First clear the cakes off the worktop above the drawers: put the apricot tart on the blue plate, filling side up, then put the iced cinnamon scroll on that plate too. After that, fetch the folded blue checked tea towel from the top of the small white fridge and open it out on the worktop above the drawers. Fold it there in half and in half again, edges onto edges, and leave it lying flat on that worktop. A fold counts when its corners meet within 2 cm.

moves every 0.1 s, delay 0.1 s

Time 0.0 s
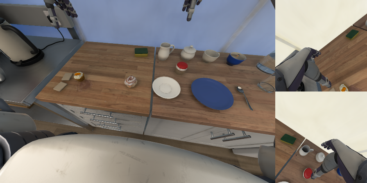C556 R546530370500600500517500599096t515488623i521606624m504606625r487607622l472604602e595524297 L422534363500600500484500401096t515512623i521394624m504394625r487393622l472396602e372537293

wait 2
Li501500500r500511501l500502501
Li502500500m501500500r500542494l502524507
Lm502500500r502564467l506554496
Li502500500r503552448l507562468
Lr502525453l504539454
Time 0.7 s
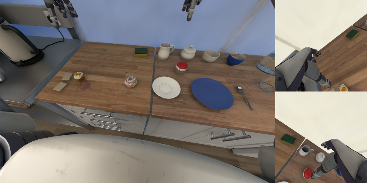C556 R546530370500600500517500599096t515488623i521606624m504606625r487607622l472604602e595524297 L422534363500600500484500401096t515512623i523395624m505394625r488435615l474421609e372537293

Lr501504475l502513465
Ll501500485
Lr500500497l501500497
Ll501500498
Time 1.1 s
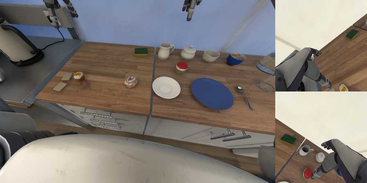C556 R546530370500600500517500599096t515488623i521606624m504606625r487607622l472604602e595524297 L422534363500600500484500401096t515512623i524395624m506394625r490460568l479462564e372537293

Ri501500500r500489501l500498501 Ll500500498
Ri502500500m501500500r500458494l502476507
Rm502500500r502436467l506446496 Ll500500498
Rm502500500r503448447l507438468
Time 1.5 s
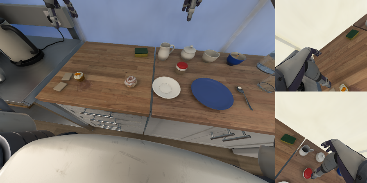C556 R546530370500600500517500599096t515488623i522605624m504606625r487579621l473591608e595524297 L422534363500600500484500401096t515512623i524395624m506394625r490460566l479462561e372537293

Ri501500500r502477454l504461454
Rr501496475l502488462
Rr500500493l500501483
Rt500501500i500499500m500499500r500500497l501500495 Lt500499500i500501500m500501500
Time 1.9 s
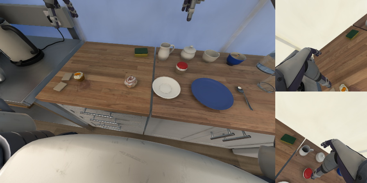C556 R546530370500600500517500599096t515488623i524605624m506606625r490540569l478539563e595524297 L422534363500600500484500401096t515512623i524395624m506394625r490460566l479461560e372537293

R496502497500499500500t500505501i500495501m500495500r500500498l500500498 L499502499t500488501i500508501m500512500
R489505493500497500500 L498505496500501500500i500508501
R479510487500494500500m501500500l500500499 L496509493500502500500t500493501i500507501m500505500
R469514482500492500500m500498500 L493512490500503500500i500501500m501500500l500499499
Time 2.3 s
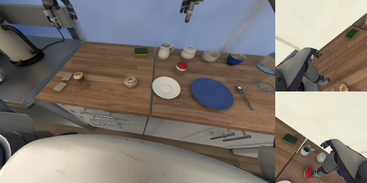C556 R544532368500600500514500599094t515492624i524601625m506602625r490540566l478539560e595524297 L422535362500600500483500401084t515502624i524402625m506404625r490460566l479461560e372537293

R462518477500490500500t500501500m500498500 L492515488500503500500t500494501i500505500m500503500r500499499l500499498
R458519475500489500500 L491517486500504500500t499500500i500501500m501500500r500499500l500500499
R456521474500489500500 L491518485500504500500t500493501i500502501m500503500r500500499
R456521474499489500500 L491518485500504500500t500502499i500499500m500501500r500500501
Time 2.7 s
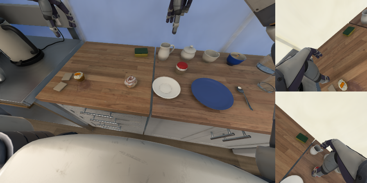C556 R529539359500600500500500600092t515494624i524601625m506601625r490540566l478539560e595527299 L419541357500600500478500402080t515499625i524405626m507405625r490460566l478461559e367541286

R455521473499488500500 L491518486500504500500i500501500m500501500
R455521473499488501500 L491519486500504500500
R456520473500489501500 L491519485500504500500
R456521473500489500500 L491519485499504500500
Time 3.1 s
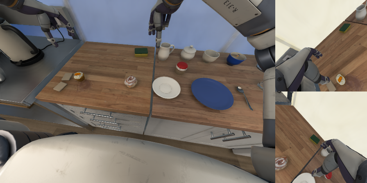C556 R514546350500600500486500599092t515494624i524601625m506600625r490540566l478539560e590530302 L416547352500600501474500404080t515500624i524406626m507406625r490460566l478461559e363544277

R457521474500488500500 L491518486499503500500
R457523474500488500500e476513512 L491520486500503499500
R462528478500490500500e479517511 L492526487500503499500
R469534481500492501500e483517508 L493532489500503500500
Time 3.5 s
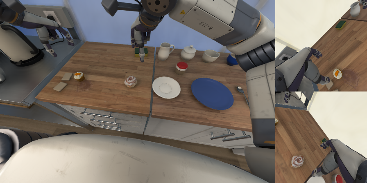C556 R494556338500600500469500595092t515494624i524601625m506600625r490540566l478539560e582534306 L412556346500600500468500405080t515501624i524406626m507406625r490460566l478461559e359546266

R478538487499494501500e492518505 L496537493
R488539492e496520503 L498538497500501500500
R495534497500499500500e500520502 L499533498
R498527499 L499526499
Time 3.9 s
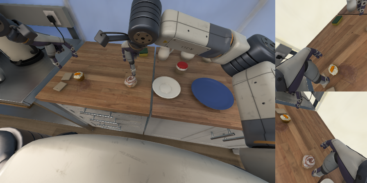C556 R487568333500600500463500593092t515494624i524601625m506600625r490540566l478539560e577541309 L411568343500600500466500406080t515501624i524406626m507406625r490460566l478461559e358547256

R499516500 L500516500
R500508500 L501508500
L500502500
hold
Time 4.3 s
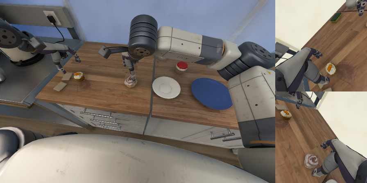C556 R486576333500600500463500593092t515494624i524601625m506600625r490540566l478539560e577545309 L411576343500600500466500406080t515501624i524406626m507406625r490460566l478461559e357546253

hold
R500509499 L500509500
R500519499 L500518501
R500528500 L500527501
R500530500 L500529501
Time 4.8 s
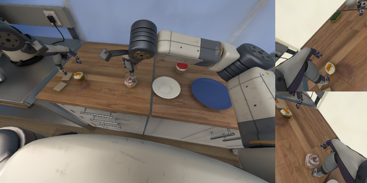C556 R486580333500600500463500593092t515494624i524601625m506600625r490540566l478539560e578547309 L410579343500600500466500406080t515501624i524406626m507406625r490460566l478461559e357546253

R500531500 L500530500
R500530499 L500529500
R500526500 L500526500
R500521500 L500521500
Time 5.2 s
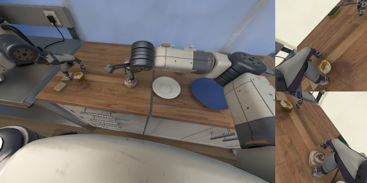C556 R486592333500600500463500593092t515494624i524601625m506600625r490540566l478539560e579554308 L410591343500600500466500406080t515501624i524406626m507406625r490460566l478461559e357546251

R501512500 L500513500
R500505500
R500500500
hold
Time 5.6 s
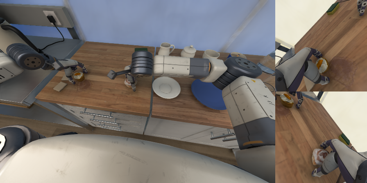C556 R486597333500600500463500593092t515494624i524601625m506600625r490540566l478539560e579557308 L410597343500600500466500406080t515501624i524406626m507406625r490460566l478461559e357546251

hold
Lt500486501i500510500m500512500
hold
Lt500488500i500510500m500512500
Lt500492500i500510500m500512500
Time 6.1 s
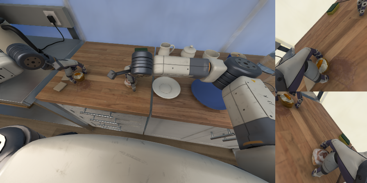C556 R486597333500600500463500593092t515494624i524601625m506600625r490540566l478539560e579557308 L410597343500600500466500406063t515491625i524414626m507414626r490460566l478461559e357546251

Lt500492500i500511500m500512500
Lt500491500i500512500m500511500
Lt500491500i500506500m500506500
Lt500499499i500502499m500501499r500500499
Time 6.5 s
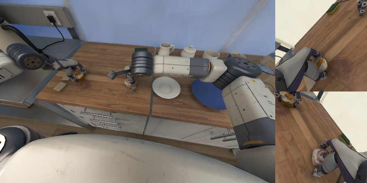C556 R486597333500600500463500593092t515494624i524601625m506600625r490540566l478539560e579557308 L410597343500600500466500406042t515483625i524425626m507427626r490460566l478461559e357546251

Lt501498499r500500497l501499498
Lt501498499
Lt501494500i499504500m500503500r500500497l501500497
Lr500500497l500500498
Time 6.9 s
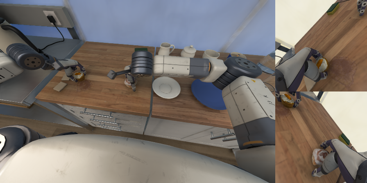C556 R486597333500600500463500593092t515494624i524601625m506600625r490540566l478539560e579557308 L410597343500600500466500406042t515483624i524425625m507428625r490460564l479460558e357546251

hold
hold
hold
Rt500513500i500488500m500488500
hold
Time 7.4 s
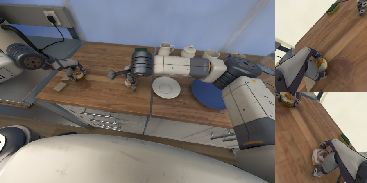C556 R486597333500600500463500593091t515494624i524600625m506600625r490540566l478539560e579557308 L410597343500600500466500406040t515482625i524426626m507429626r490460561l479460556e357546251

Rt500512500i500489500m500488500
Rt500512500i500489500m500488500
Rt500512500i500488500m500488500
Rt500505500i500489500m500489500
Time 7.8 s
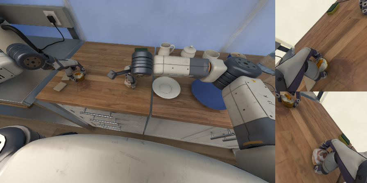C556 R486597333500600500463500593058t515510624i524584626m506583625r490540566l478539560e579557308 L410597343500600500466500406039t515482625i523426626m507429626r490460561l479460556e357546251

Rt500503500i500495500m500495500
Rt500503500i500497500m500497500
hold
Rt500504500
Rt500501500i500498500m500498500
Rt500501500r500501499l501500499
Ri500498500m500498500r500501498l501500498
Rt500502500i500498500
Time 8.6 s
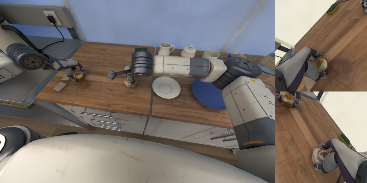C556 R486597333500600500463500593045t515515625i524575626m506576626r490540566l479539560e579557308 L410597343500600500466500406039t515482625i523427626m507429626r490460561l479460556e357546251

Rm500498500
Ri500498500
Rt500503499m500498499
Rm500498499
Ri500498499 Lt499496499i500503499r500499499l500499499
Rt500502500r500500499
hold
Ri500499500
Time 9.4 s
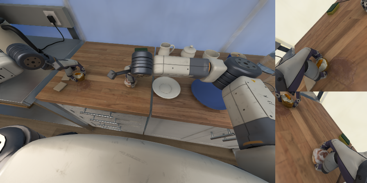C556 R486597333500600500463500593041t515517624i524573625m506573625r490541564l479539558e579557308 L410597343500600500466500406038t515481625i524427626m507429626r490459561l478460555e357546251

hold
hold
R500499500 L500499500
R500495500e500498500 L500494500e500497500
R500488500t500502500e500492500 L500488500t502496499i500502500m500502499e500491500
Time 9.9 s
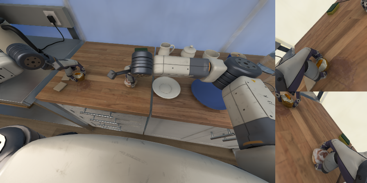C556 R486597333500600500463500593041t515517624i524573625m506573625r490541563l479539558e579557308 L410597343500600500466500406038t514481624i524427625m507430626r490459561l478459555e357546251

R500481500e500485500 L500481500e500486499
R500477500e500480500 L500477499e500484500
R500477500m500498500e500478500 L500477499e500481500
R500477500e500477500 L500477500e500477500
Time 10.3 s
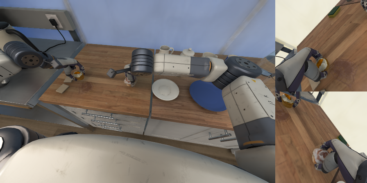C556 R486595333500600500463500593041t515517624i524573625m506573625r490541563l479539558e579558308 L410595343500600500466500406038t515481624i524427626m507430625r490459561l478459555e357547251

R500478500e500478500 L500478500e500476500
R500478500t500502500i500499500e500478500 L500478500e500477500
R500478500e500477500 L501478500e500477500
R500477499e501477500 L500477500e500477500
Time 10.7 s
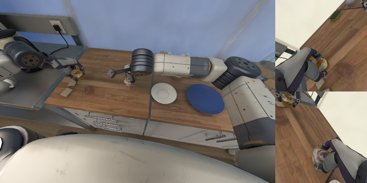C556 R486596333500600500463500593040t515518624i524572625m506572625r490541563l479539558e579558308 L410595343500600500466500406038t515481624i524427626m507430625r490459561l478459555e357547251

R500478500t500502500e501478500 L500478500e500478500
R500478500i500499500e500479500 L500478500t499497500e500479500
R500479500e500479500 L500479500e500479500
R500478500t500502500i500498500e500478500 L500478500e500478500
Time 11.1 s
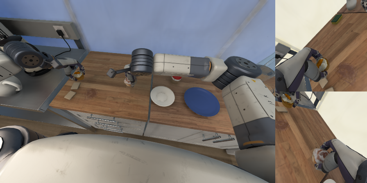C556 R486595333500600500463500593039t515518624i524572625m506572625r490541563l479539558e579558308 L410595343500600500466500406038t515481624i524427626m507430625r490459561l478459555e357547251

R500479500m500498500e501478500 L500479500t500495500i500503500m500502500e500478500
R500479500e501479500 L500479500e500479500
R500480500t500503500e501480500 L500480500e500480500
R500481500e500481500 L500481500e500480500
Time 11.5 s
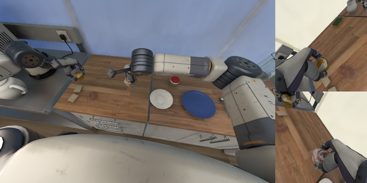C556 R486595333500600500463500593038t515518624i524571625m506572625r490541563l479539558e579556308 L410595343500600500466500406038t514481624i524427626m507430625r490459561l478459555e357546251

R500481500e500481500 L500480500e500480500
R500480500i500498500m500498500e500480500 L500480500e500480500
R500481500e501481500 L500482500e500481500
R500486500e501484499 L500487500e500482500
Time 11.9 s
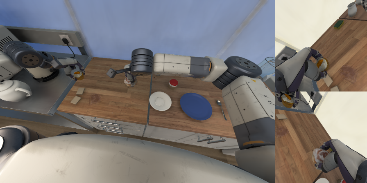C556 R486595333500600500463500593037t515519625i524571625m506571626r490541563l479539558e579557308 L410595343500600500466500406037t514481625i524427626m507430626r490459561l478460555e357547251

R500493500t500503500i500498500e501490499 L500492500t502496499m500503499e501487499
Rm500498500
Rm500498499
R500499500t500503499i500498499m500497499
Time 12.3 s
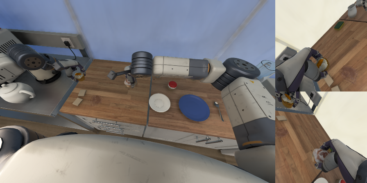C556 R486598333500600500463500593035t516520625i524570626m506570626r490541563l479539558e579558308 L410597343500600500466500406037t516481624i524428626m507431625r490459561l478459555e357546251

Rt500504499
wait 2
B500497500
B500491500
Lt499496499i499503499 B501482501
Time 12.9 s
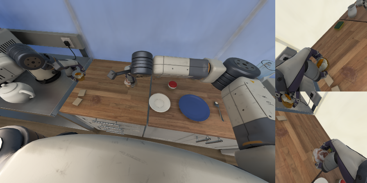C556 R486597333500600500463500593032t516521624i524569625m506569625r490541563l479539558e580558308 L410597343500600500466500406037t516481624i524428626m507431625r490459561l478459555e358546251

B501473501
B500465501
B501458501
B502451501
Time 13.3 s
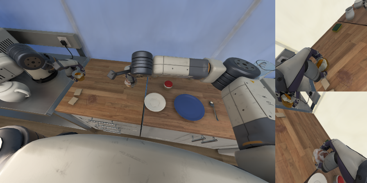C556 R486597333500600500463500593032t516521624i524569625m506569625r490541563l479539558e580558308 L411597343500600500466500406037t515481624i524428625m507431625r490459561l478459555e358546251

B501445501
B501440502
B501436502
B501433502
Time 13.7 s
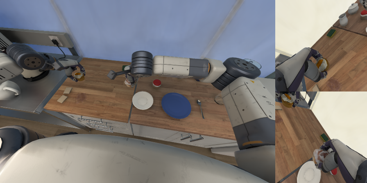C556 R486597333500600500463500593032t516522624i524569625m506569625r490541563l479539558e583558307 L411597343500600500466500406037t515481624i524428625m507431625r490459561l478459555e361546250

B502431502
B501430502
B501429502
B501429502
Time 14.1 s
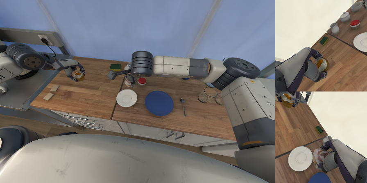C556 R486597333500600500463500593032t516522624i524569625m506569625r490541563l479539558e579558308 L410597343500600500466500406037t515481624i524428625m507431625r490459561l478459555e357546251

B501432502
B501435501
B500440501
B500444501
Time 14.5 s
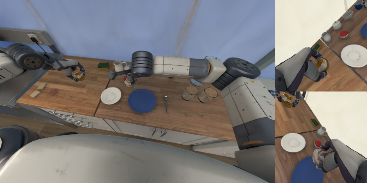C556 R486597333500600500463500593032t516522624i524569625m506569625r490541563l479539558e582558308 L410597343500600500466500406037t515481624i524428625m507431625r490459561l478459555e360546251

B501450502
B500456502
B500465501
B500472500
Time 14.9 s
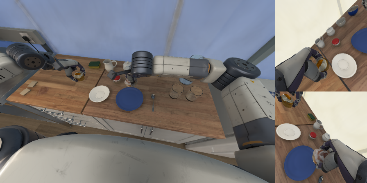C556 R486597333500600500463500593032t516522624i524569625m506569625r490541563l479539558e581558308 L410597343500600500466500406037t515481624i524428625m507431625r490459561l478459555e359546251

B500481500
B500488500
Lt501495500
hold
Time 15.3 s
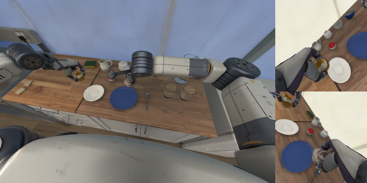C556 R486597333500600500463500593032t516522624i524569625m506569625r490541563l479539558e579558308 L410597343500600500466500406037t515481624i524428625m507431625r490459561l478459555e357546251

hold
hold
hold
hold
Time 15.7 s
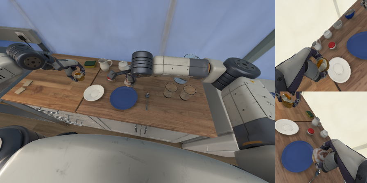C556 R486597333500600500463500593032t516522624i524569625m506569625r490541563l479539558e579558308 L411597343500600500466500406037t515481624i524428625m507431625r490459561l478459555e357546251

R506500500t500502500i500499500m500499500 L509502499
R511501500t500501500i500501500m500501500r500500501 L519505498500501500500
R518501500500501500500t499499500i500503500m500504500r500500502l500500501 L532508496500502500500
R525501499500502500500i500504500m500504500l500500502 L542510495500502500500
